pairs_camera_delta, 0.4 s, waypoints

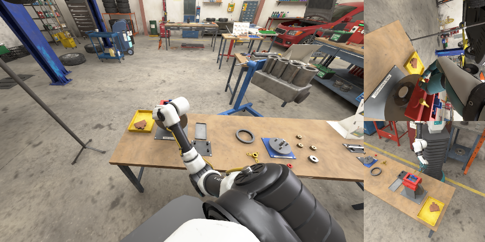R -113 -10 702, 2 21 98, -100 -5 4, 1, tips 15 34 124, 16 56 125, 7 44 68, -10 40 61, -21 39 55. Base. Head -35 44. Camera 748, 0 -71 -71

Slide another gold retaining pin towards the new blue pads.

position x=+2 y=-16 z=+9 rotation rx=-3.5 ry=+0.0 rz=+0.0 grip=-1 thumb thumb_x=+3 thumb_y=+27 thumb_z=-12 index index_x=+5 index_y=-27 index_z=-14 middle middle_x=+0 middle_y=+0 middle_z=-4 ring ring_x=+0 ring_y=+1 ring_z=-3 little little_x=+0 little_y=+1 little_z=-3 | base forward=+0 left=+0 turn_left=+0.0
